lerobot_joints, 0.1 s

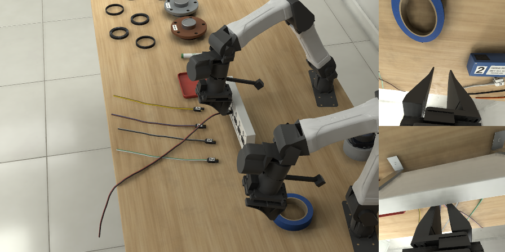R joints 27 29 78 64 92 17, 408 -112 70, 14 4 -99, -19 98 1, 16. L joints -6 -8 114 60 88 -3, 310 322 109, 25 -1 -97, -4 100 -2, 35. Camera 517 1321 1325, 0 -74 -68, -100 1 -1
{"right_j1.pos": 27.4, "right_j2.pos": 29.5, "right_j3.pos": 78.1, "right_j4.pos": 64.1, "right_j5.pos": 91.9, "right_j6.pos": 16.6, "right_grip.pos": 21, "left_j1.pos": -6.0, "left_j2.pos": -8.5, "left_j3.pos": 114.4, "left_j4.pos": 59.9, "left_j5.pos": 87.8, "left_j6.pos": -3.3, "left_grip.pos": 46}

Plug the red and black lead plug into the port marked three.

{"right_j1.pos": 27.4, "right_j2.pos": 30.0, "right_j3.pos": 77.3, "right_j4.pos": 64.9, "right_j5.pos": 91.9, "right_j6.pos": 16.7, "right_grip.pos": 8, "left_j1.pos": -6.0, "left_j2.pos": -8.5, "left_j3.pos": 114.4, "left_j4.pos": 59.9, "left_j5.pos": 87.8, "left_j6.pos": -3.3, "left_grip.pos": 46}
